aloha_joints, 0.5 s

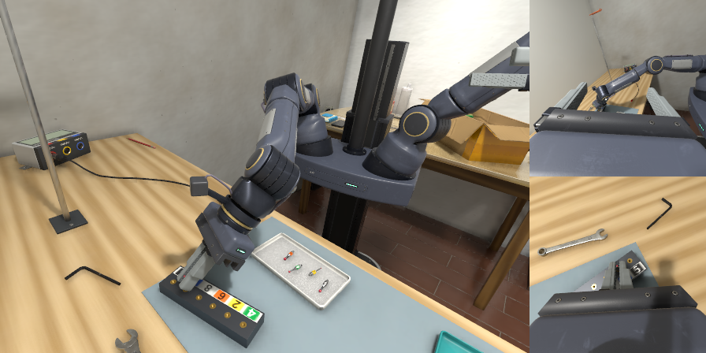R joints -20 84 2 26 120 -59 71, 777 -39 46, 56 -32 -76, -49 -87 0, 6. L joints 68 20 49 84 52 89 58, 457 280 388, 27 -96 -7, -92 -23 -32, 110. Torso joints 462. Camera 994 225 405, -77 -46 -45, -54 84 7
[1.195, 0.341, 0.856, 1.468, 0.906, 1.559, 1.015, 1.00, -0.349, 1.468, 0.033, 0.460, 2.098, -1.024, 1.238, 0.06, 0.462]

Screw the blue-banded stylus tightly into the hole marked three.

[1.196, 0.341, 0.856, 1.469, 0.906, 1.560, 1.014, 1.00, -0.359, 1.519, 0.036, 0.360, 2.105, -1.090, 1.245, 0.05, 0.462]
